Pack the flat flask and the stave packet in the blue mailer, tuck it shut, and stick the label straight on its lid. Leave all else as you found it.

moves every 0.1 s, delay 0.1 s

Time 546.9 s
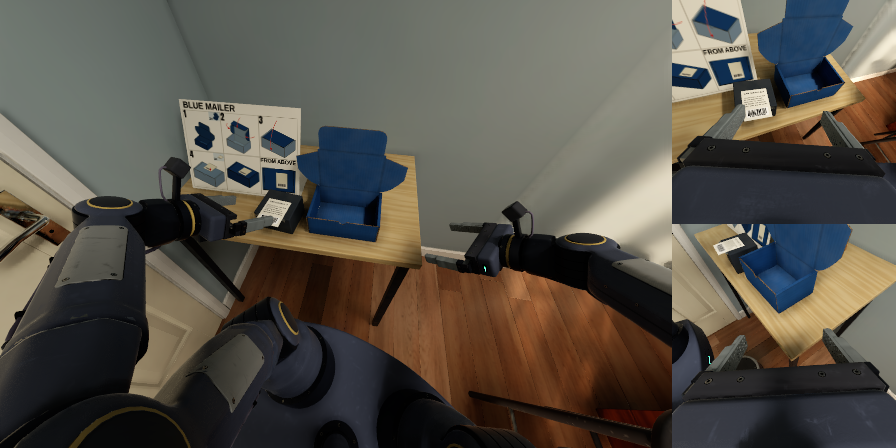C552 R562613326443560556569498573110e582536229 L453595336548557566583495444110e471540237

hold
R500498499 L500498500
R500494499e500494500 L500494500e500494500
R500488500e500488501 L500488499e500488500
R499482500e500482501 L499483499e500482500
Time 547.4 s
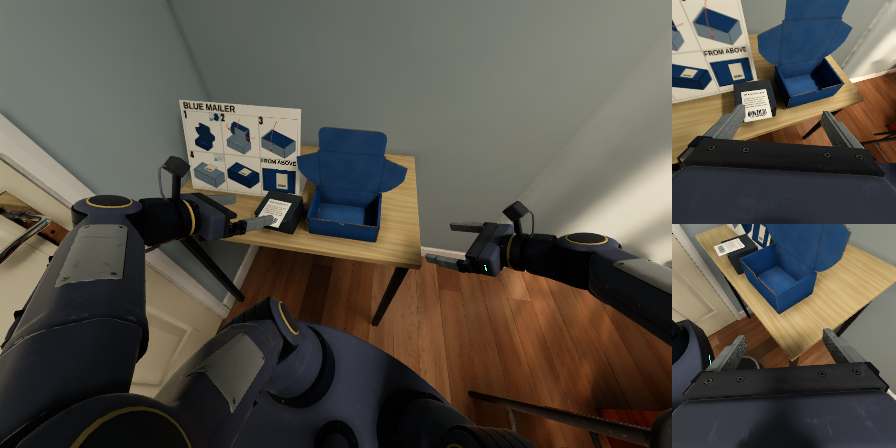C552 R562613326443560556569498573110e582536229 L453595336548558566583495444110e471541237

R499478500e500480499 L500478499e500480500
R500474499e500479497 L500473500e501479499
R500474499e500478497 L500474500e501479499
R500477500e500478499 L499477499e500479500
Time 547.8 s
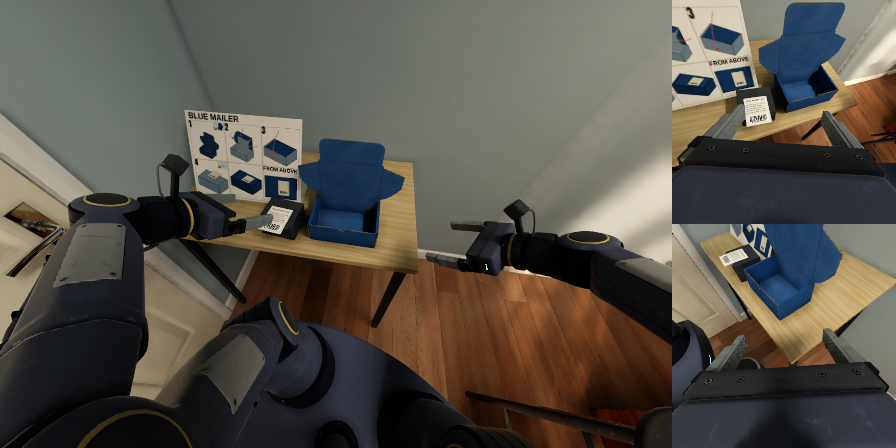C552 R562612326443560556569498573110e582536229 L453594336548558566583495444110e471540237

R499478500e500478501 L499478499e500478500
R500479500e500479501 L500479500e500479500
R500478500e500479500 L500479500e500479500
R500478500e500479500 L500478500e500479500
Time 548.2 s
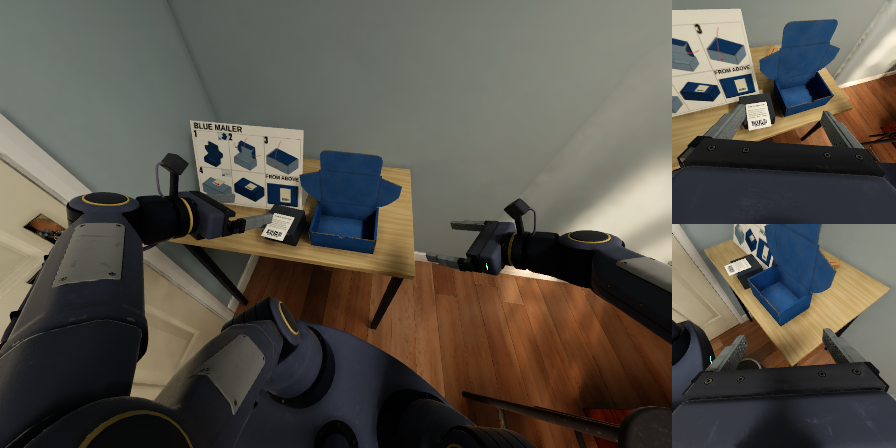C552 R562612326443560556569498573110e582537228 L453594336548558566583495444110e471541237

R499479499e500478500 L499479499e500478500
R500479499e500478500 L500479499e500478500
R500479500e500478501 L500479500e500478500
R500477500e500478500 L500477500e500478500
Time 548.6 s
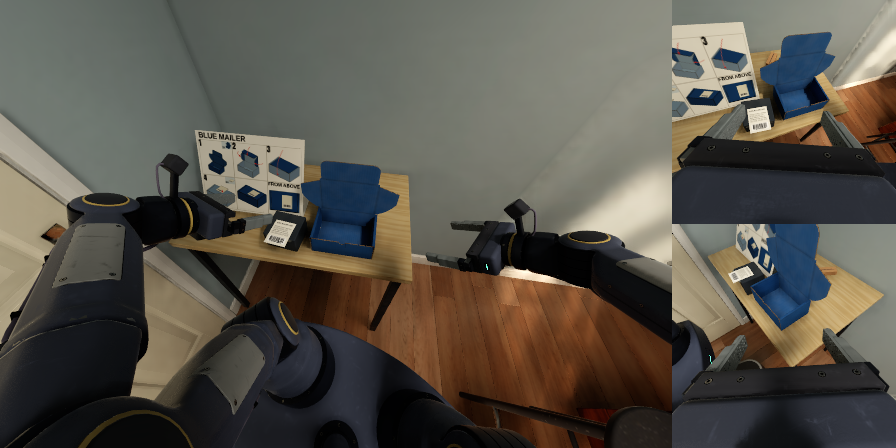C552 R562612326443560556569498573110e582536228 L453594336548558566583495444110e471540237

R499478500e500479500 L499479500e500479500
R499478499e500479499 L499478499e500479500
R500480499e500480500 L500480499e500480500
R500479499e500479500 L500479499e500479500
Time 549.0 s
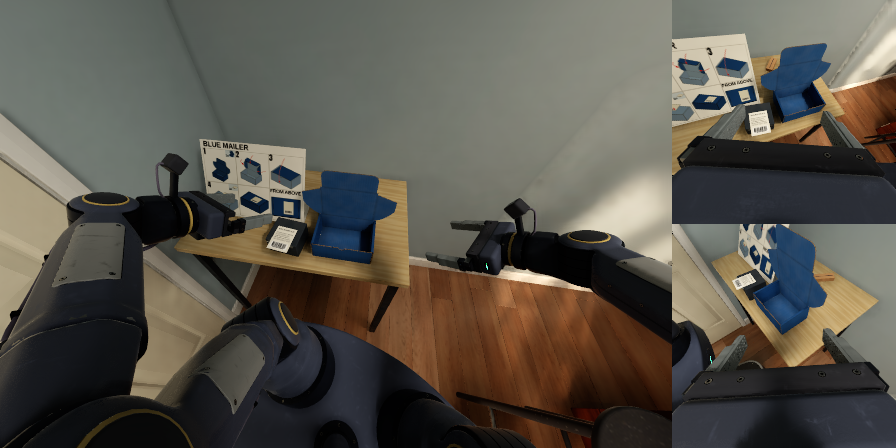C552 R562612326443560556569498573110e582536228 L453594336548558566583495444110e471540237

R500480500e500479501 L500480500e499479500
R499482500e500479503 L499482500e499478501
R500487500e501482504 L500487500e498481501
R500494499e501490502 L500494499e499489501
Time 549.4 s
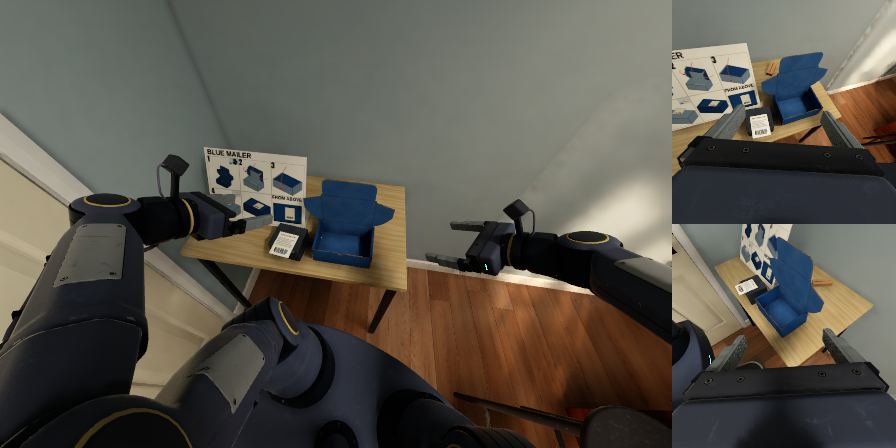C552 R562613326443560556569498573110e582537229 L453595336548558566583495444110e471541237

R500498499
hold
hold
hold
R502499509500499500500
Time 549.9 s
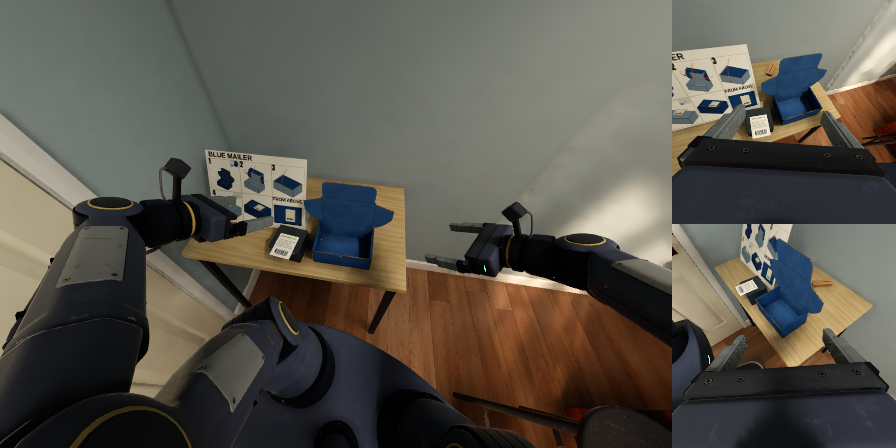C552 R562614326443560556569498573110e582536230 L453596336548557566583495444110e471540238

R504500520500498500500
R508502535499497500500
R511503546499496499500
R513503553499495499500
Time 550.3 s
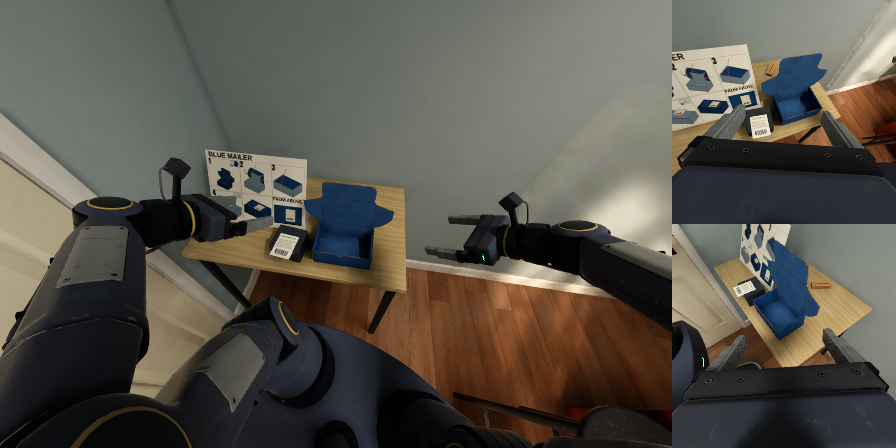C552 R564614334441560554567498575110e583536239 L453595336548557566583495444110e471540238

R513502554499495499500
R513502553499496500500
R513502553500496500500
R513502551500496500500
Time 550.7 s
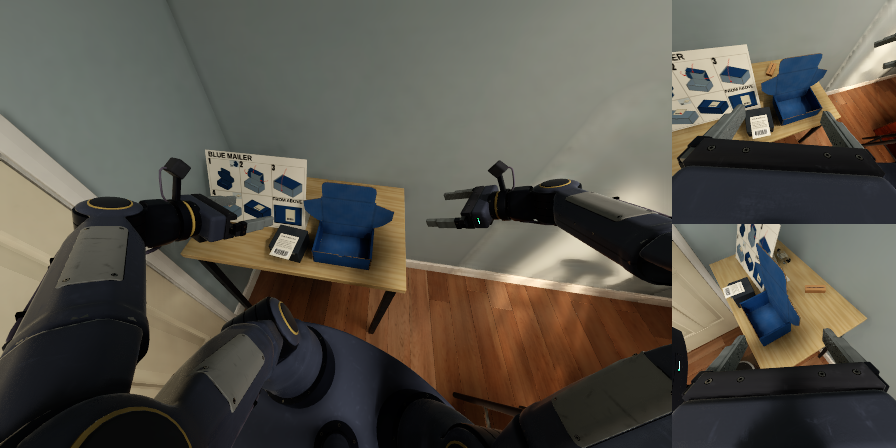C552 R570615357438562548561500579110e585544262 L453595336548557566583495444110e471540237

R511502546500496499500
R508501536500497499500
R505500522
R503498509
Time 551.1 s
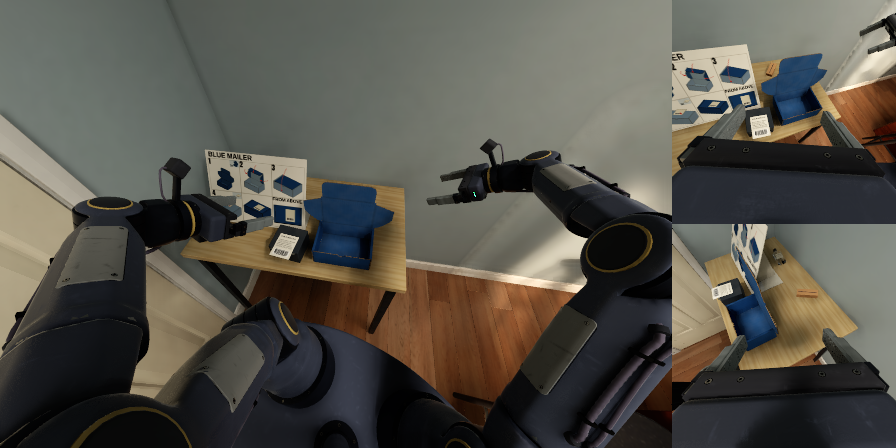C552 R574617375436563543556500583110e587556280 L453596336548558566583495444110e471540237

R501498502501500500500
hold
R499500499500500500500
R500499498
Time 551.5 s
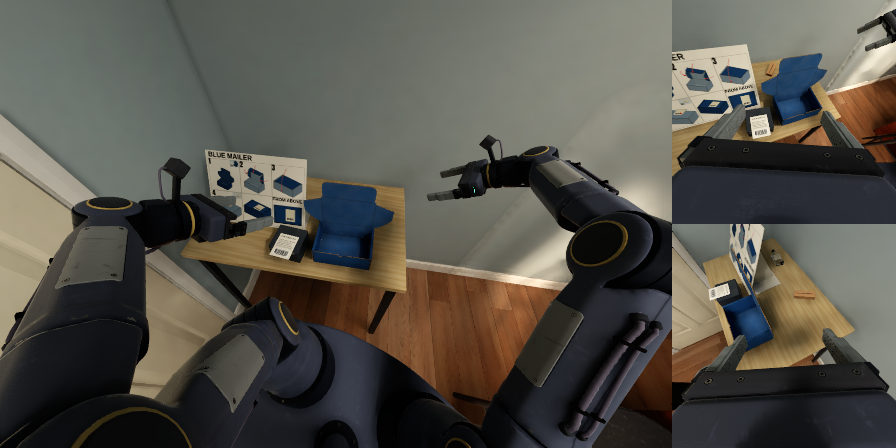C552 R575616379435563543555500583110e587558283 L453595336548558566583495444110e471540237

R502498491498502499500
R504497481496504498460
R507495466493508497460
R510495455491511496460e488469464
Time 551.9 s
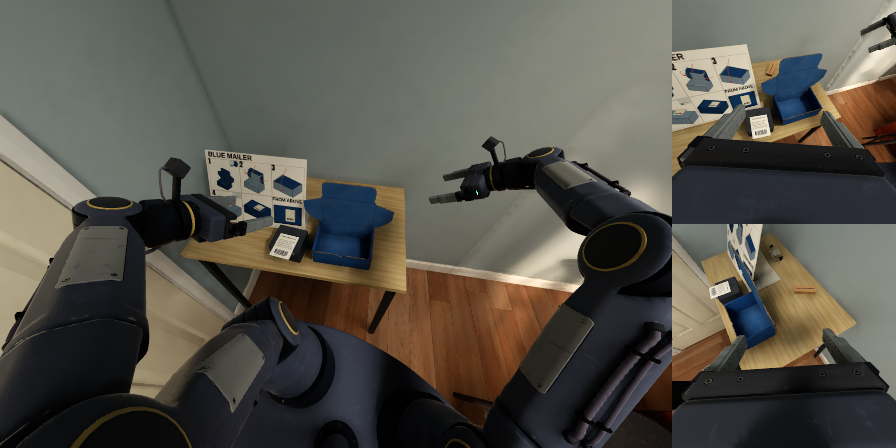C552 R576616373438566543559502581110e586555279 L453595336548558566583495444110e471540237

R511494449491512495500
R511495446492512495500
R511496445493512495466
R510497446495511496500
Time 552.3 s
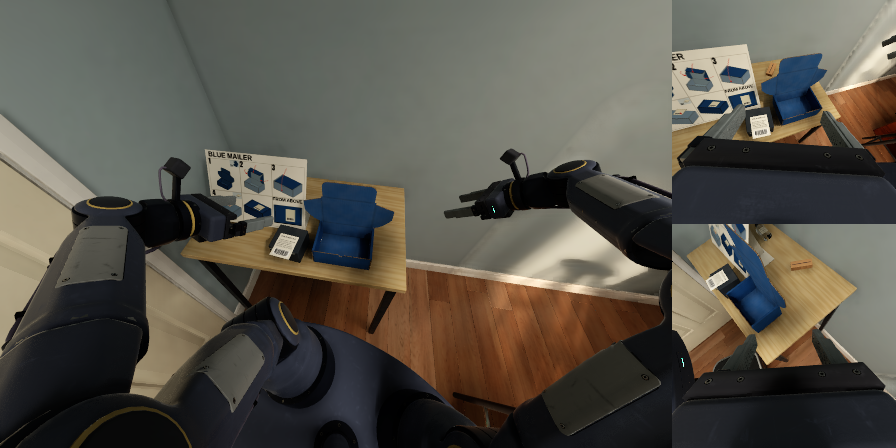C552 R581614352451575545573507568073e582542262 L453595336548558566583495444110e471540237

R509497447497511496500
R509497447498511496500
R508498447500511497500
R507500446501511498500
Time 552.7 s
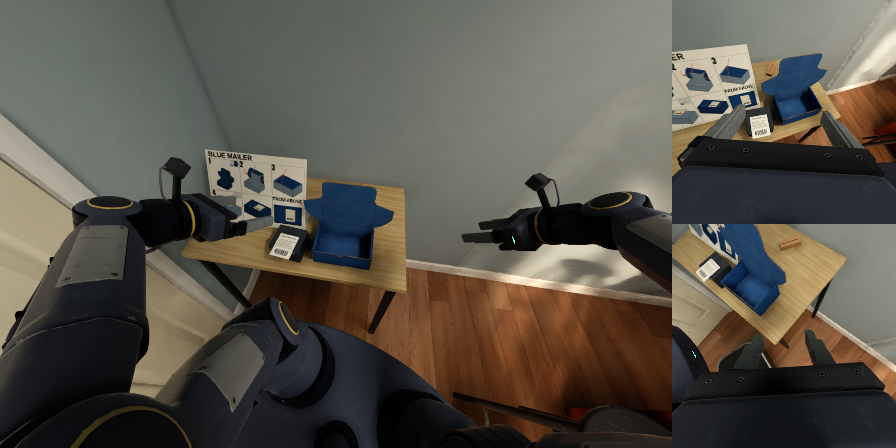C552 R585613333462578549582505556060e580535239 L453595336548558566583495444110e471540237

R506501447503511499500
R506501447505512499500
R504502448506512500500
R504502449507511501500
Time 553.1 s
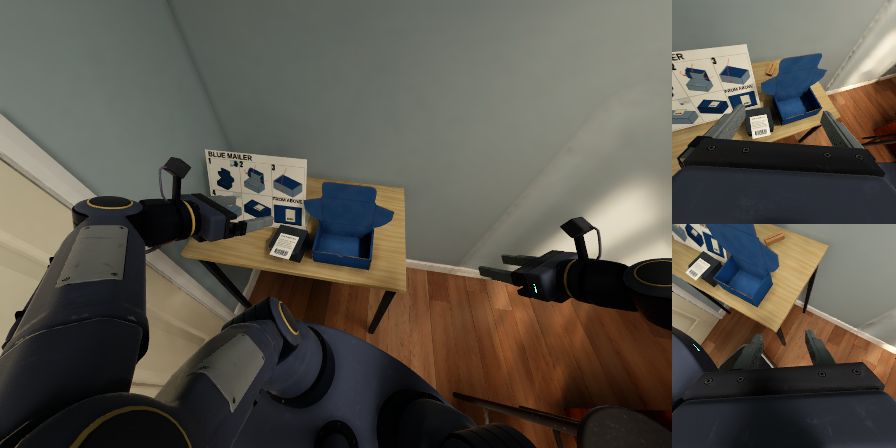C552 R588614308474575560592501539060e581538208 L453595336548558566583495444110e471540238

R503502452508510502500
R503502456509509503500
R502502468506507502500
R501501480504504502500e486519474
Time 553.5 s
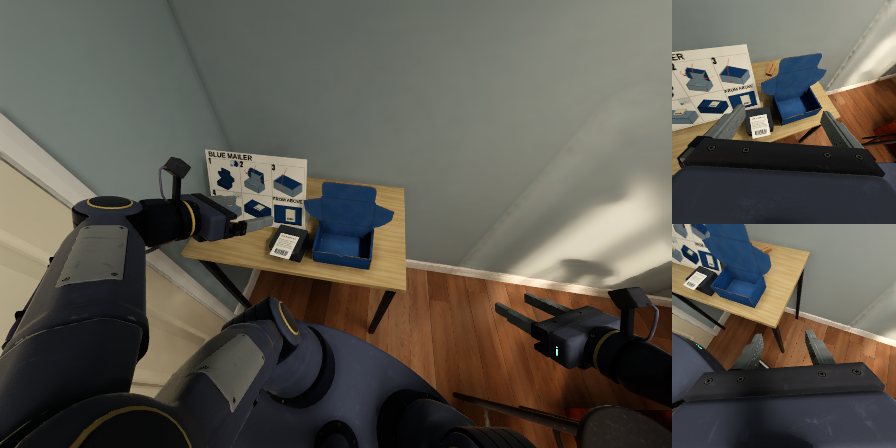C552 R589615290480567571596500527060e575551179 L453595336548558566583495444110e471540238

R500501491e495510487
hold
hold
hold
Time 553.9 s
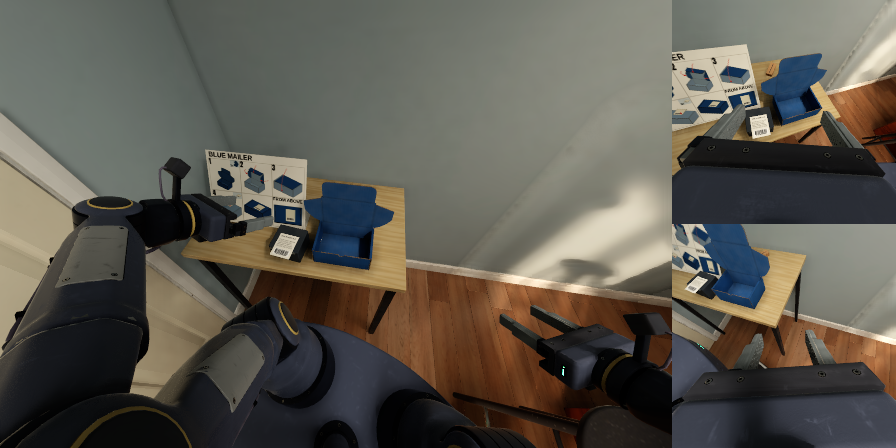C552 R589615285482564574597500524060e571556172 L453595336548557566583495444110e471540238

hold
hold
B500502498
B500510494
B500521487
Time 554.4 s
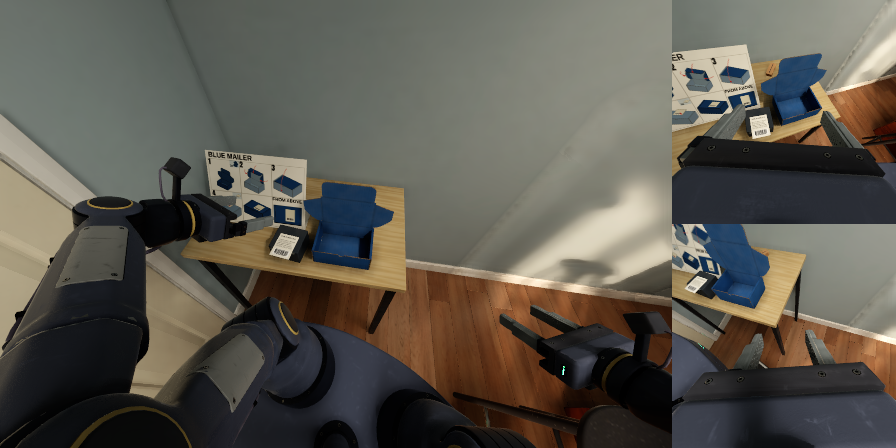C552 R589615285482564574597500524060e571556172 L453595336548557566583495444110e471540238

B500532479
B500541473
B501549467
B501557462
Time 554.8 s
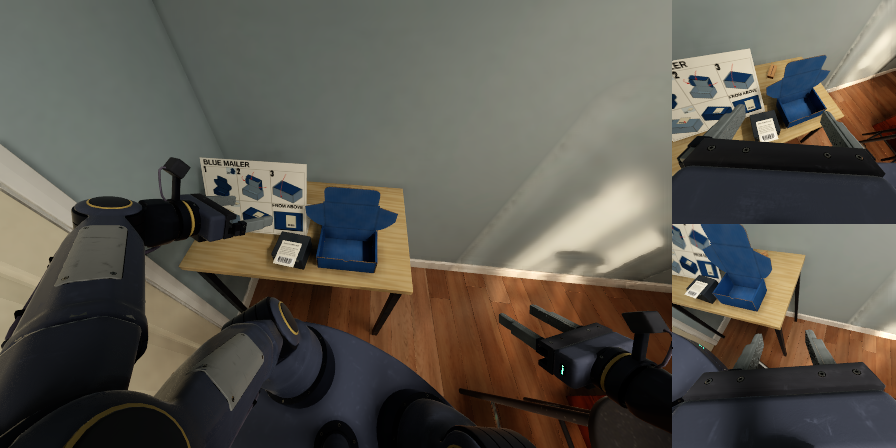C552 R589615285482564574597500524060e571556172 L453595336548557566583495444110e470540238

B502563458
B502567456
B502568455
B501568456
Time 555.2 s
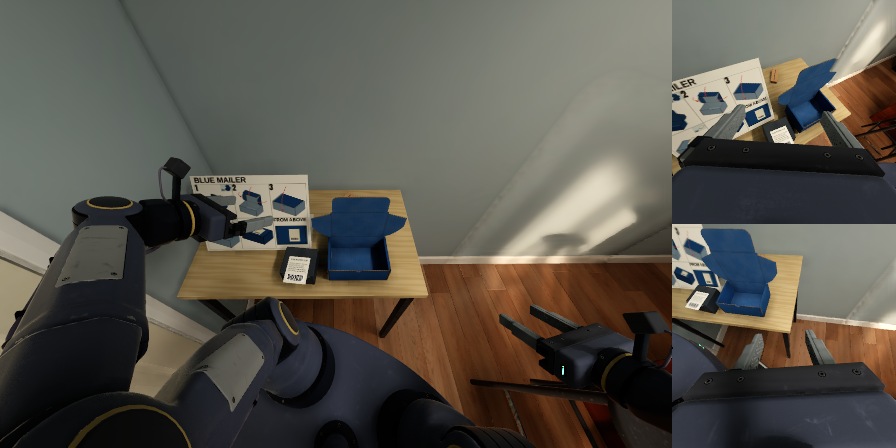C552 R589615285482564574597500524060e576556172 L453595336548557566583495444110e474540236

R502500500 B502568455
B502562459
B501558462
B500551466
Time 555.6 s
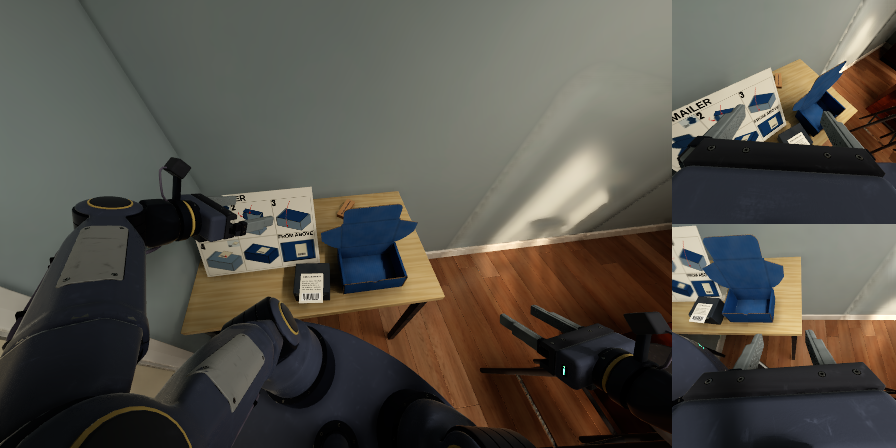C552 R589615285482564574597500524060e576556172 L453595336548557566583495444110e474540236

B500542472
B501534477
B500523485
B500512492
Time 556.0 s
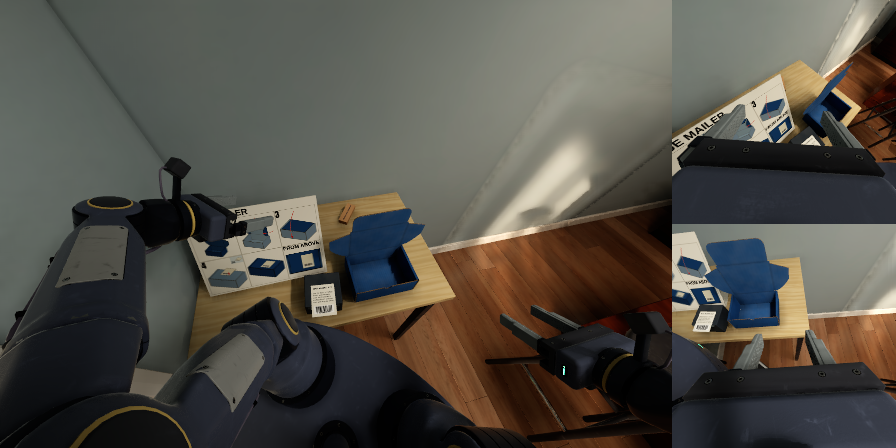C552 R590615285482564574597500524060e574556172 L453595336548557566583494444110e473540237

hold
L502499499
hold
hold
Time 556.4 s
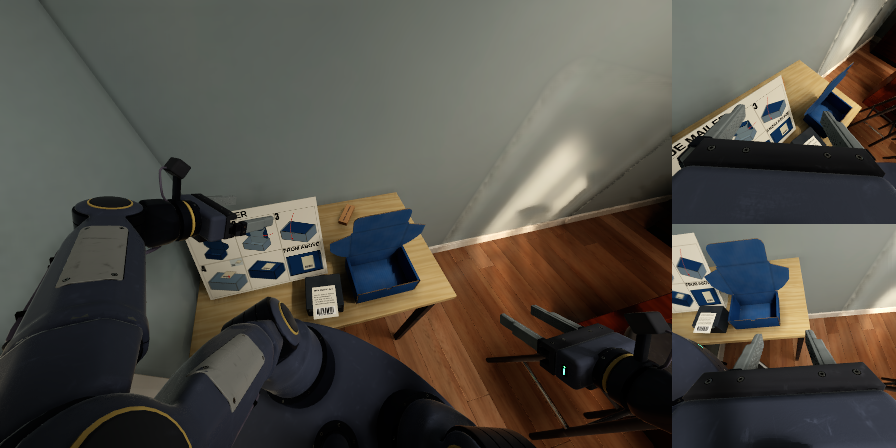C552 R589615285482564574597500524060e571556172 L453595336548557566583495444110e471540238

hold
L498500506500503499500
L496500512499507497474
L493501521499512496500
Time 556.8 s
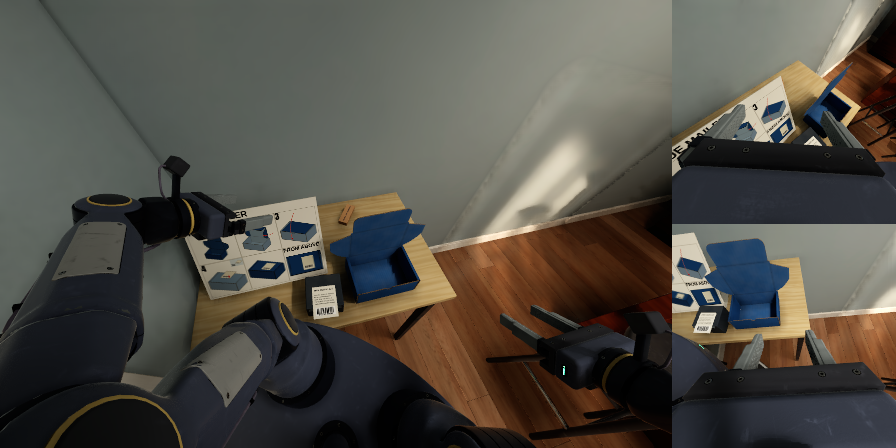C552 R589615285482564574597500524060e571556172 L453595337551557565581494442110e469539239

L490501528499516495500
L489502533499518495500
L488504536500519495500
L487506538501519496500
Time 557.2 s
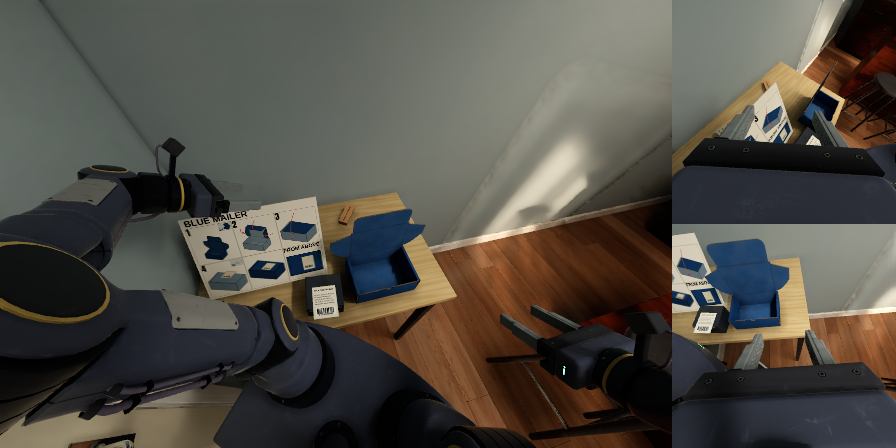C552 R589615285482564574597500524060e572556172 L450596347566554552567488427084e452534257

L485508539501518498500
L484512541502519500500
L483518540502519501500
L482525541503518503500
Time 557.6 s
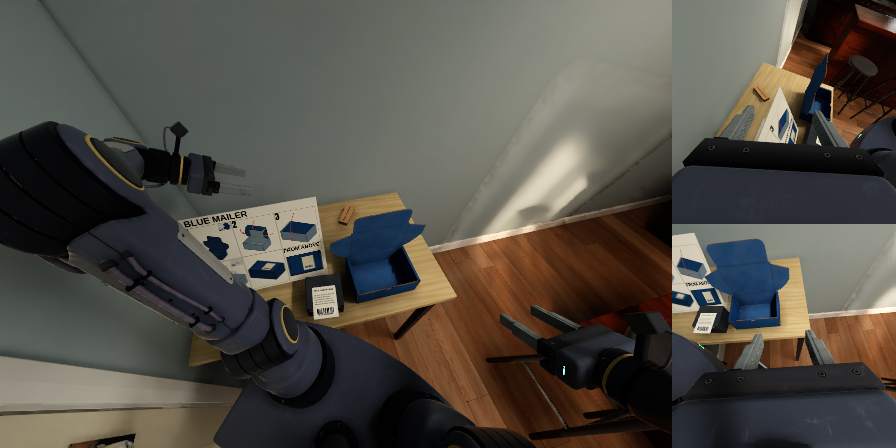C552 R589615285482564574597500524060e572556172 L443599363580552532544487411084e440536288

L482531540503517505500
L483537537504515507500
L484542533504513509500
L485546527503511511500
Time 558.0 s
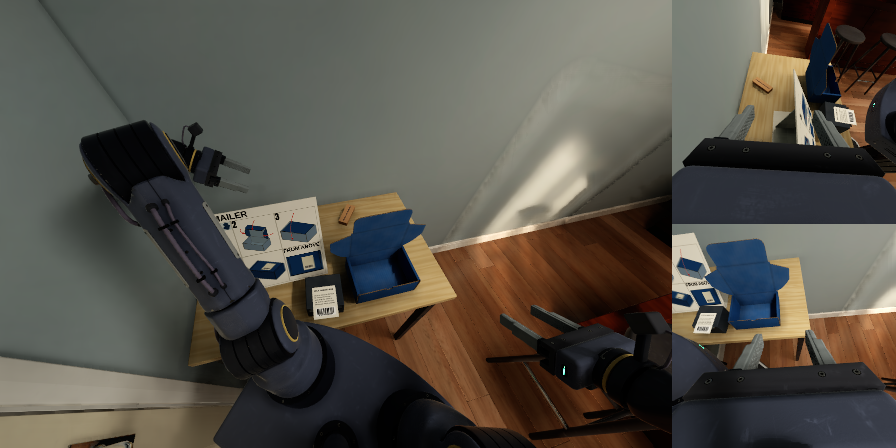C552 R589615285482564574597500524060e572556171 L436612380582556513520493402084e433549316

L486550524503509513500
L487553520503506515500
L488554516502504517500
L489555513501502518500
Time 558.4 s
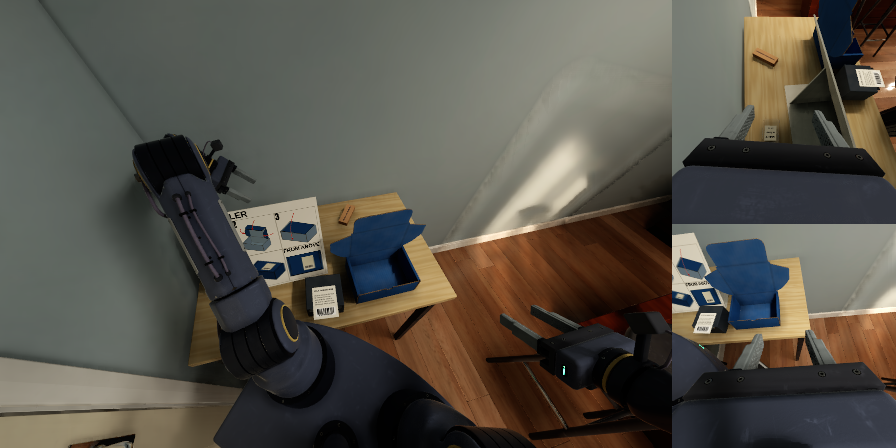C552 R589615285482565574597500524060e572556171 L429636392570571503505500400084e430563330

L491555511501501519500
L492554507500498520500
L494550505499496520500
L496545503498495519500
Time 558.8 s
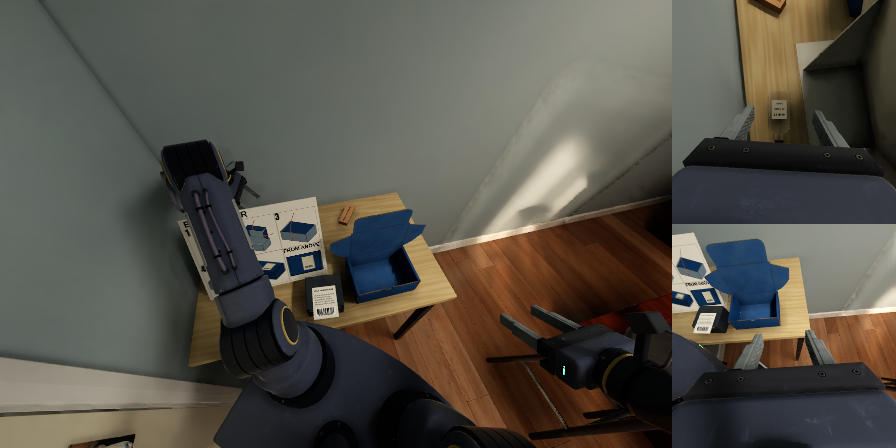C552 R589615285482565574597500524060e572556171 L426660396548588503505501400084e434569337

L497539502498495517500
L498528500499496513500
L499517499499497509500
L500506499
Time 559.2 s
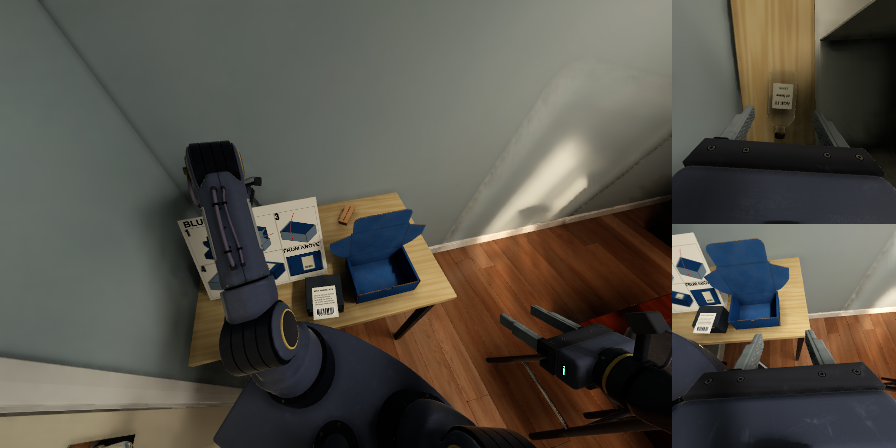C552 R589615285482565574597500524060e571556171 L424675397528596503511500401084e441571342

hold
hold
hold
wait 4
L502506499
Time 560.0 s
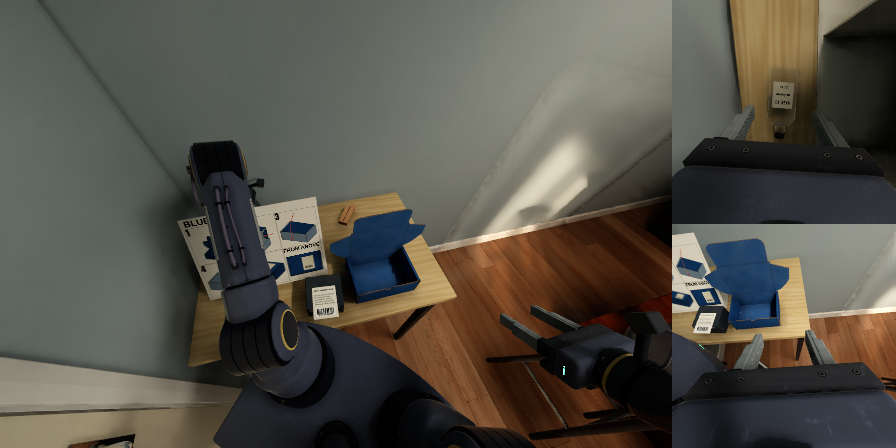C552 R589615285482565574597500524060e572556172 L424676397526597503512500401084e442571343

L504513500
L505520501
L505522501
L504522501501500501500
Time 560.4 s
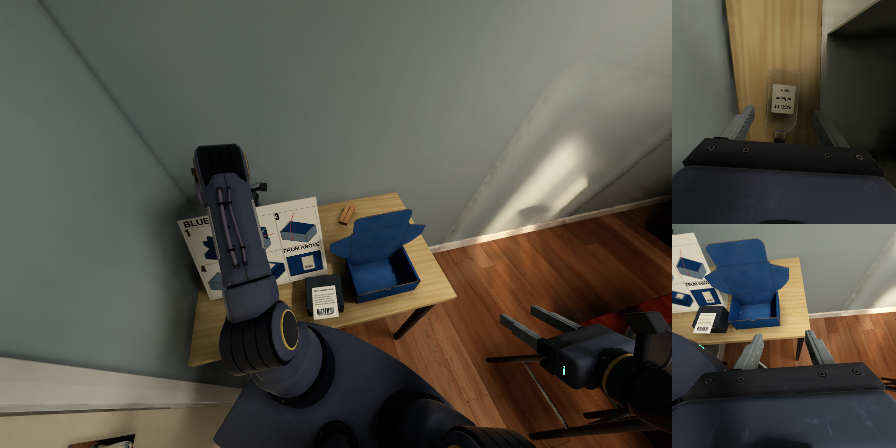C552 R589615285482565574597500524060e571556171 L426682398526597503512499401084e442574345

L504519501
L503518500
L502516499
L502515499
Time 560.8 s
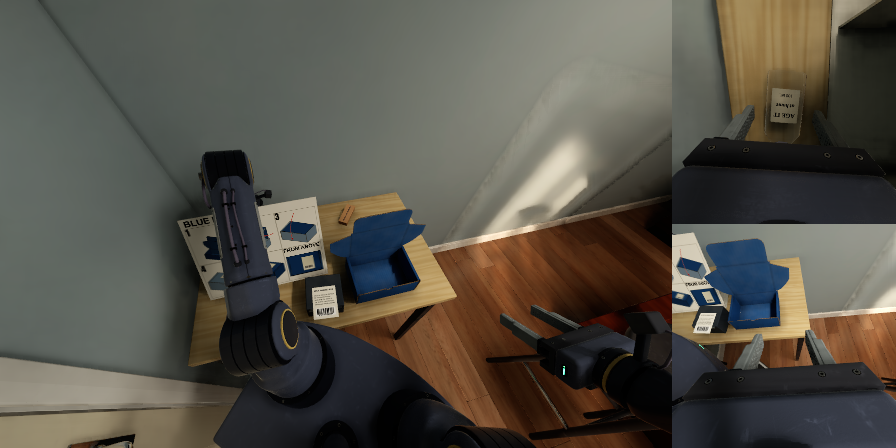C552 R589615285482565574597500524060e571556171 L427691398525597503512500401084e442580348

L502511499
L502506499
L501502499
hold
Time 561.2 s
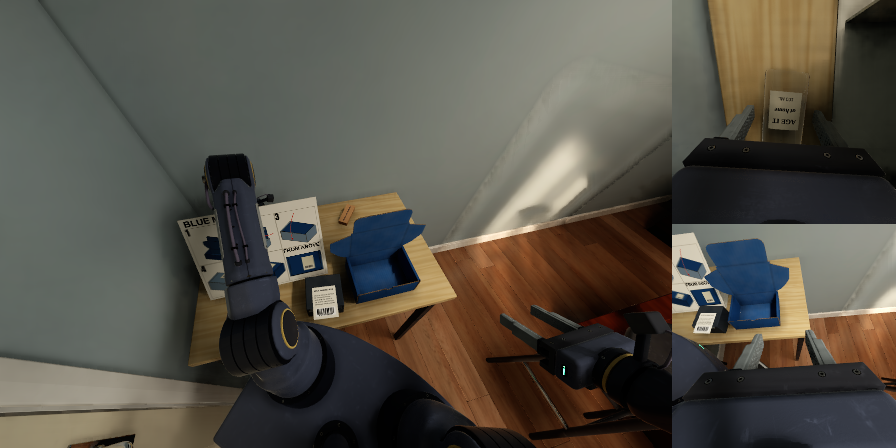C552 R589615285482565574597500524060e572556171 L428695398525597503512500401084e442583349

L500499499500499500460
L500498499500499500460
L500498499500500500460
L500499499500501500460
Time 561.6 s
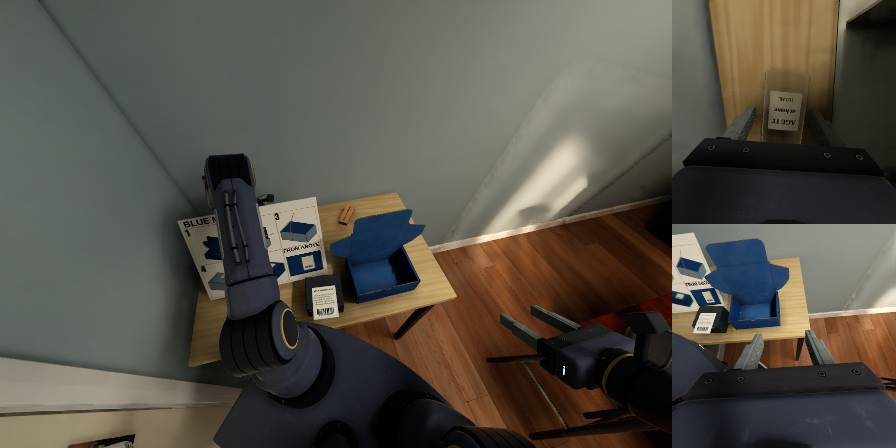C552 R589615285482565574597500524060e572556171 L428695398525597503513500401073e442583349

L500499499500500500460
L500499499500500500490
L500500499500500500490
L500499499500500500490
hold
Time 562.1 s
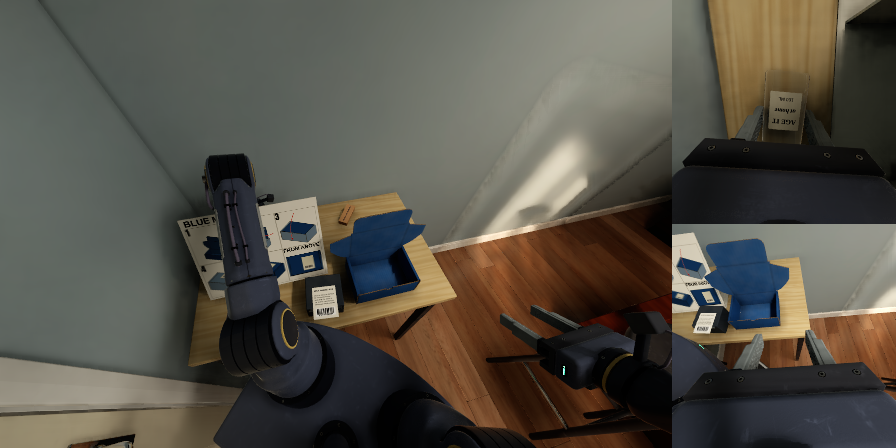C552 R589615285482565574597500524060e572556171 L428695398525597503512500401057e442583349

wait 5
L500491500
L500481500
L500470500501500501500
L500463499502501503500
L499453500504501508500
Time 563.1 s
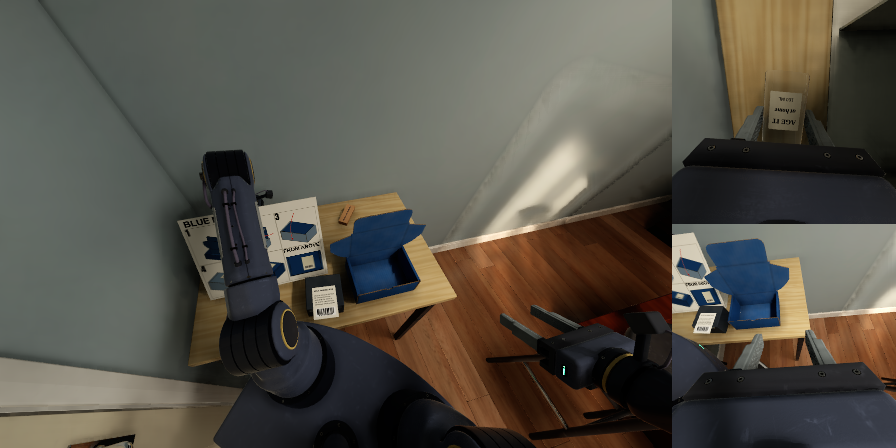C552 R589615285482565574597500524060e572556171 L428689398525597504512500401057e443578347

L500447499506501512500
L502444498507501514500
L504444496507501514500
L506444495506501514500
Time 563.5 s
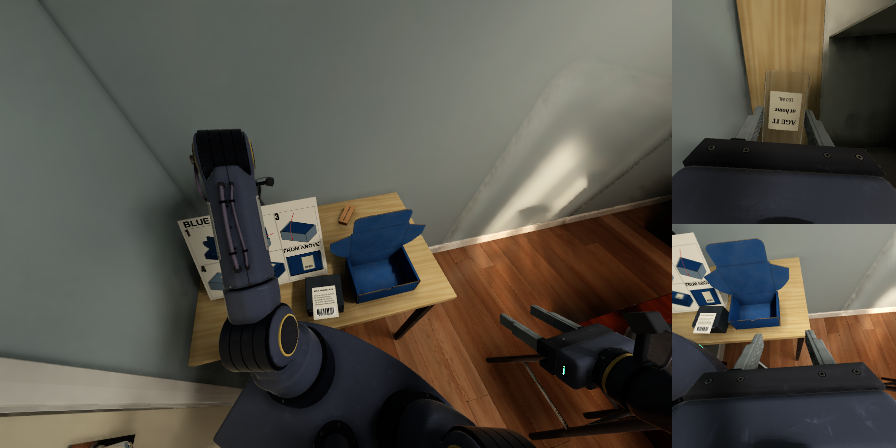C552 R589615285482565574597500524060e572556171 L428671398513599510510509401057e451561337

L509446493505500513500
L512447491505500512500
L514448490505501511500
L517450488505501510500
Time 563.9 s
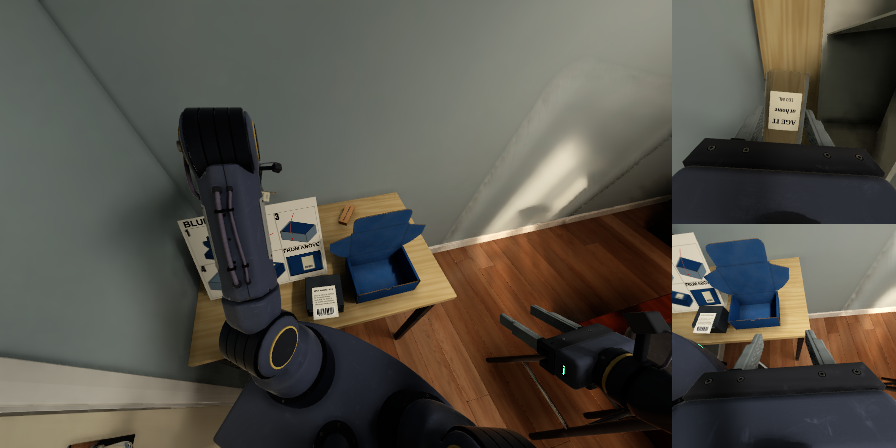C552 R589615285482565574597500524060e571556172 L431647396493598519507519402057e460546322

L520451486504500509500
L524451484504500508500
L526454483503500508500
L529456481503500507500
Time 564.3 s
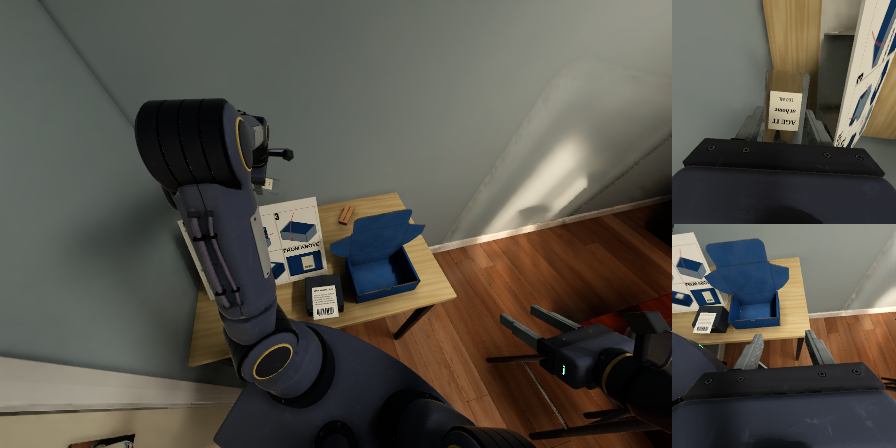C552 R589615285482565574597500524060e571556172 L440624390479594527502528404057e463536304

L531459480503500506500
L535461478503500505500e492494471
L537465477502499505500e497496476
L539468476501499504500
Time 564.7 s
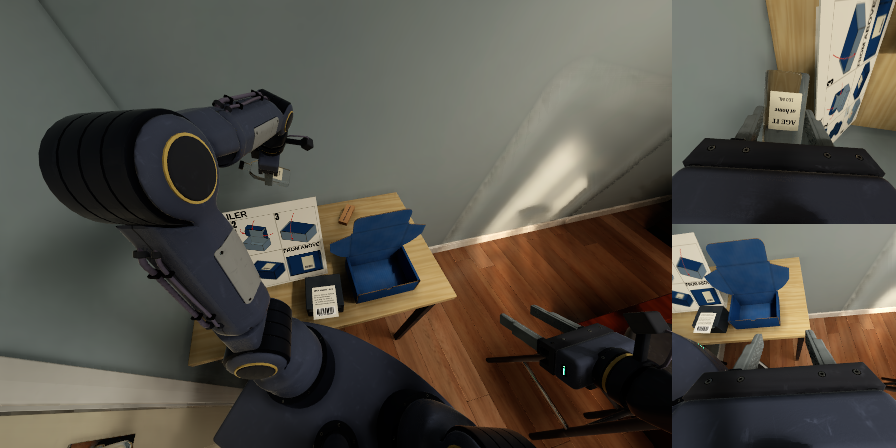C552 R589615285482565574597500524060e572556172 L453607382471591531499533405057e458533289

L541472476501499503500
L544476475
L546480473501500502500
L548486473
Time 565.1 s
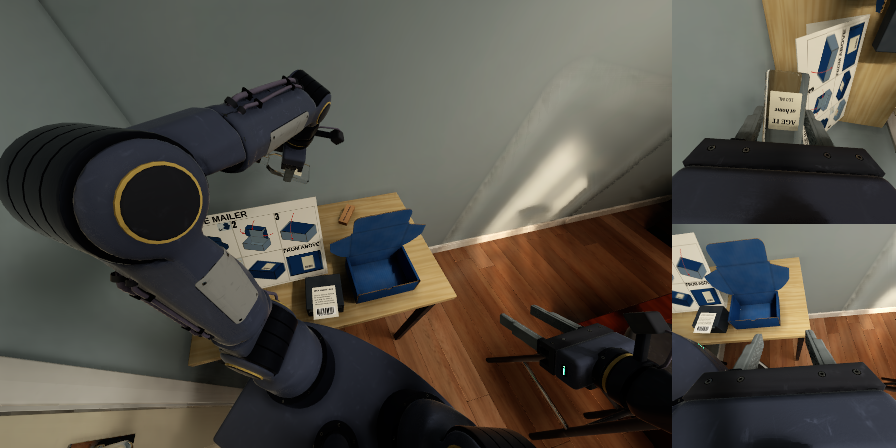C552 R589615285482565574597500524060e571556172 L471596372467589533499534406057e460531282

L549491473500499499500
L549498474
L549504475499499497500
L548511477499499496500
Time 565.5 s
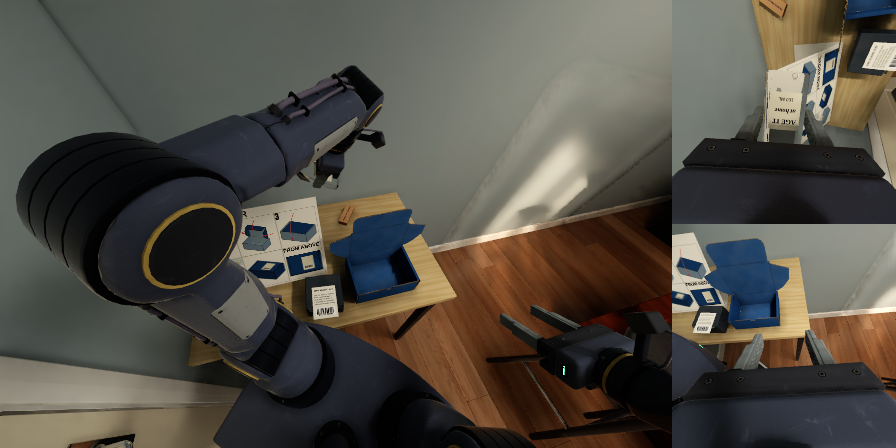C552 R589615285482564574597500524060e571556172 L491592361467588533500535406057e470531275

L548517478498499495500
L545524479498499495500
L543529481498499494500
L540534484497499493500
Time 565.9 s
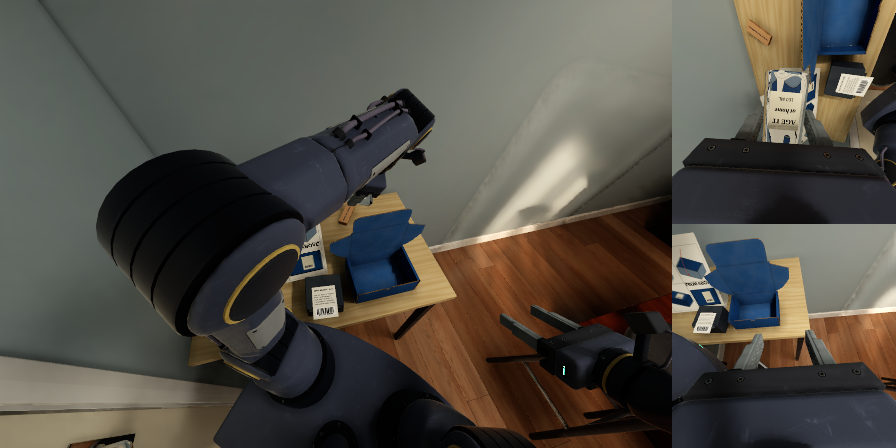C552 R589615285482564574597500524060e571556172 L511599352472591531503533406057e482533272

L537538486497499492500
L534543488497499491500
L531545489496498490500
L528547491495498489500
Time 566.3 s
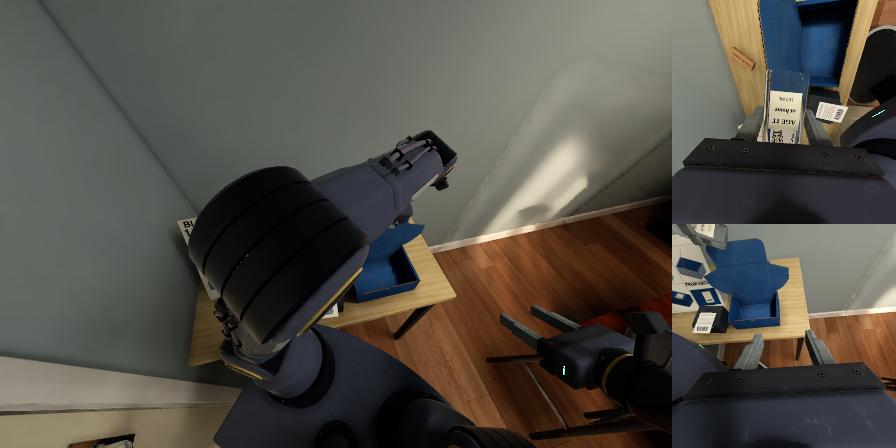C552 R589615285482564574597500524060e571556172 L526613346479594527507529405057e492536272

L524548494495499489500
L521551495495498488500
L518552496495498487500
L515553497495498485500
